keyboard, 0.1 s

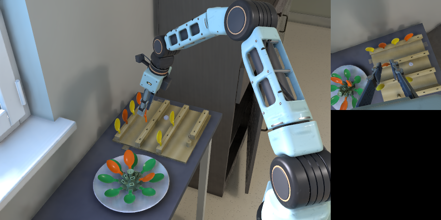R -77 842 1070, -28 95 12, 44 1 90, 30. Base. Camera 968, 0 62 78, 100 0 0

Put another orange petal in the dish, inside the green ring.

> r9 s7 k1 e3 x1
